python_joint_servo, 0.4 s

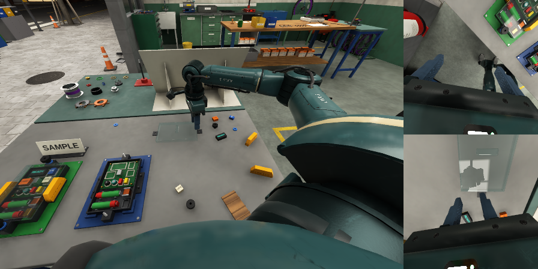R joints 79 55 -81 91 -96 90 -35, 496 -315 82, 0 1 -100, 94 -34 -1, 38. L joints -24 119 26 97 116 -86 19, 421 416 237, 0 0 -100, 0 -100 0, 110. Torso joints 397. Base. Head -37 44. Camera 95 -49 479, 58 -43 -69, -60 -80 0
right.servo_j([1.387, 0.966, -1.415, 1.587, -1.668, 1.577, -0.615])
right.gripper.move(0.038)
left.servo_j([-0.421, 2.081, 0.450, 1.696, 2.028, -1.493, 0.326])
left.gripper.move(0.110)
torso.move(0.397)
base.move(0.000, 0.000, 0.000)
head.move(-0.640, 0.768)

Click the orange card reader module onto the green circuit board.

right.servo_j([1.418, 1.000, -1.445, 1.247, -1.643, 1.550, -1.049])
left.servo_j([-0.420, 2.082, 0.451, 1.694, 2.029, -1.495, 0.326])
torso.move(0.396)
